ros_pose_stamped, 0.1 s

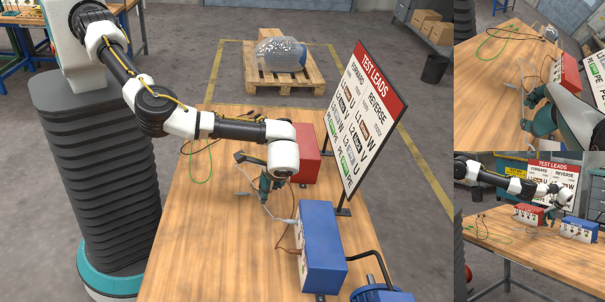R 289 -632 89, -14 -2 -99, 63 77 -11, 27, tips 15 26 125, 23 67 125, 7 68 125, -10 40 66, -21 39 60. Base. Camera -173 -1166 780, 42 67 -61, 86 -51 2
pose: {position: {x: 0.2894, y: -0.6316, z: 0.0889}, orientation: {x: -0.339, y: -0.938, z: 0.035, w: 0.060}}
gripper: {position: 0.0267}
thumb: {thumb_x: 0.0148, thumb_y: 0.0259, thumb_z: 0.1246}
index: {index_x: 0.0234, index_y: 0.0673, index_z: 0.1251}
middle: {middle_x: 0.0068, middle_y: 0.0678, middle_z: 0.1254}
ring: {ring_x: -0.0098, ring_y: 0.0405, ring_z: 0.0657}
little: {little_x: -0.0215, little_y: 0.0388, little_z: 0.0598}
base: {forward: 0.0000, left: 0.0000, turn_left: 0.000}

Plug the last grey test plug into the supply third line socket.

pose: {position: {x: 0.2869, y: -0.6250, z: 0.0884}, orientation: {x: -0.240, y: -0.971, z: 0.003, w: 0.009}}
gripper: {position: 0.0272}
thumb: {thumb_x: 0.0149, thumb_y: 0.0254, thumb_z: 0.1248}
index: {index_x: 0.0233, index_y: 0.0677, index_z: 0.1253}
middle: {middle_x: 0.0067, middle_y: 0.0672, middle_z: 0.1251}
ring: {ring_x: -0.0099, ring_y: 0.0406, ring_z: 0.0656}
little: {little_x: -0.0211, little_y: 0.0389, little_z: 0.0592}
base: {forward: 0.0001, left: 0.0000, turn_left: 0.000}
